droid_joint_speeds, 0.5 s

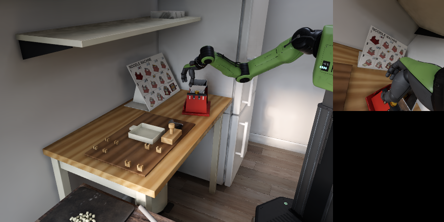R joints 22 48 102 -114 72, 464 -538 1027, 3 -17 -98, 5 -98 17, 44, tips 15 17 124, 24 76 125, 6 76 125, -10 40 66. Torso joints 730. Base. Camera 1138 641 1467, -38 -83 -41, -91 42 0

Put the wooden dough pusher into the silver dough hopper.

[0.00, 0.00, 0.00, 0.00, 0.00, 0.54, 0.000, 0.000, 0.000, 0.000, 0.000, 0.000, 0.000, 0.000, 0.000, 0.000, 0.000, 0.000, 0.000, 0.050, 0.006, 0.532]
